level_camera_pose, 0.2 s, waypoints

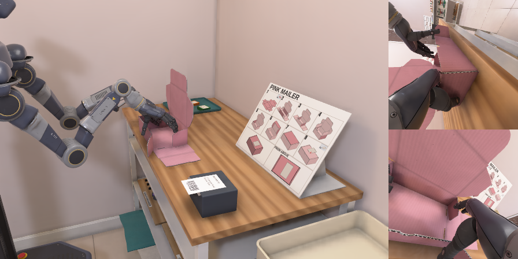R -145 494 1195, 13 99 2, 98 -13 14, 96, tips 15 -23 119, 21 106 124, 5 116 124, -12 107 122, -28 105 102. L -182 534 1402, 63 74 23, -37 2 93, 7, tips 15 -34 125, 21 -55 126, 4 -56 126, -13 -55 123, -28 -55 109. Base. Camera 1419, 0 38 93, 100 0 0
R464623549513599502598487514096t500500500i500500500m500500500r500500500l500500500 L455634601563574523463502593007t500500500i500500500m500500500r500500500l500500500 B500500500

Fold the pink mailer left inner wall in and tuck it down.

R459624547512599501599488512096t501500499m500495501l500499500 L452634599564574521466502594000t501487495i500504497m500502498r500503499l500503500
